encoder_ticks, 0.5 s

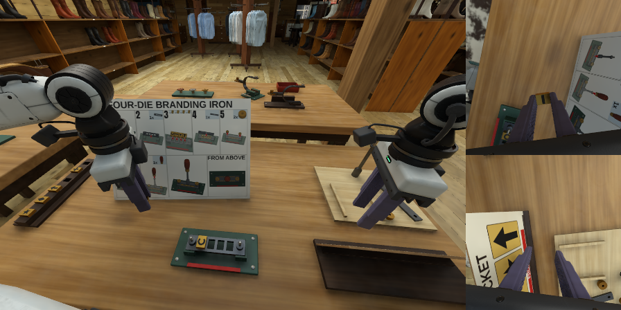R joints 97 43 -87 103 -83 97 -27, 449 -189 98, 0 0 -100, 100 -5 0, 45. L joints 117 76 -102 132 103 -96 3, 320 305 103, 1 1 -100, 79 61 2, 26. Torso joints 242. Base. Head 18 39. Camera 151 26 442, 74 24 -63, 31 -95 0
3155,2539,1064,3224,1107,3153,1746,45,3381,2916,885,3552,3223,950,2088,26,242,0,0,2048,2253,2491

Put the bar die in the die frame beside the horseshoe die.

3155,2540,1064,3224,1107,3152,1746,45,3323,2596,910,3574,3242,1086,2151,18,242,0,0,2048,2252,2492
